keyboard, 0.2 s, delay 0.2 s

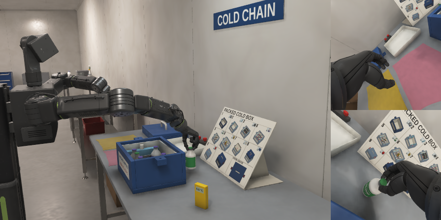R 100 443 1393, 0 100 0, 94 0 35, 14, tips 13 25 105, 21 53 105, 6 50 105, -8 34 48, -18 34 44. L -275 340 1731, 0 100 0, -94 0 -35, 39, tips 12 -14 105, 20 -65 105, 5 -66 105, -8 -34 55, -18 -33 50. Base. Camera 563, -1 18 98, 100 4 0

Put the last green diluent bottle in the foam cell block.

R> r35 x14 little 0 1 -1 L> x1
